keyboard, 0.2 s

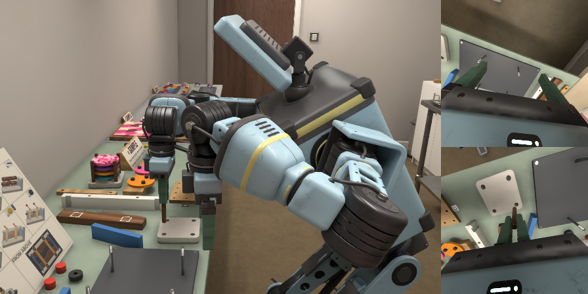R -141 478 1006, 0 100 0, -5 0 -100, 11. L -21 402 719, 0 100 0, 10 0 -100, 110. Base. Camera 604, 0 32 95, 100 -2 0

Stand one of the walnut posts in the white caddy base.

R> f6 s6 x11
